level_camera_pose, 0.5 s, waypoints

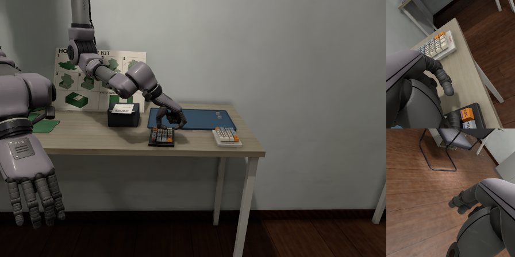R -274 367 472, 0 100 0, 71 0 -71, 96, tips 15 -12 123, 26 105 124, 5 106 125, -16 106 122, -40 102 103. L -57 398 958, 0 100 0, -96 0 -27, 12, tips 15 -28 109, 23 -65 109, 5 -44 74, -11 -40 66, -27 -38 60. Base. Camera 460, 2 38 93, 100 -6 0
R432592368500600500571500429096t500500500i500500500m500500500r500500500l500500500 L486600489500600500404500473012t500500500i500500500m500500500r500500500l500500500 B500500500

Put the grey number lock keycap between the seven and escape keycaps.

B534582455
